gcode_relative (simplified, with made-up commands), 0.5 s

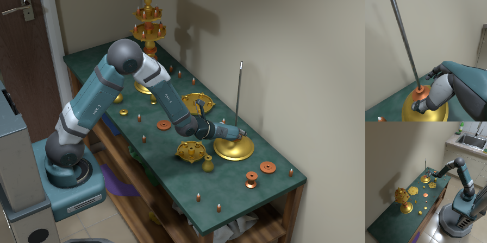R 648 -63 90, 63 44 -64, 57 -82 0, 46, tips 15 5 125, 15 89 126, 6 43 74. Base. Camera -199 -1091 1253, 40 65 -65, 85 -52 0

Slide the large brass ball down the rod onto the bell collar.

G91 G1 X-66.6 Y66.0 Z13.0 A1.1 B0.1 C4.8 S45.8
